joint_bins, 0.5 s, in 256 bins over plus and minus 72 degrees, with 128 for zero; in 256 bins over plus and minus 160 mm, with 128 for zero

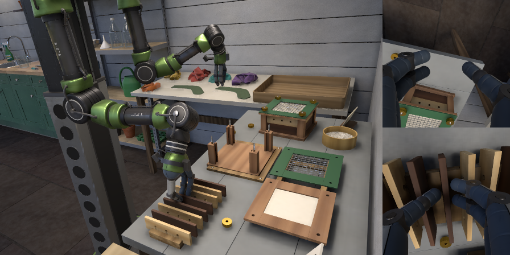R joints 4 -3 96 -35 -97 -84, 427 -294 51, 1 9 -100, 23 97 9, 12, tips 0 -15 145, 12 14 147, -12 14 146. L joints 19 -4 121 -37 -97 -124, 404 398 204, 0 0 -100, 8 100 0, 41, tips 0 30 145, 12 -29 146, -12 -29 146. Torso joints 788. Base. Camera 715 -913 565, -32 86 -40, 95 31 -10

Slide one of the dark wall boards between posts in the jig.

128 128 128 128 128 128 0 128 130 128 128 124 128 128 122 128 128 128 128 128 128 128 83 128 128 128 128 128 128 128 128 128 128 128 128 128
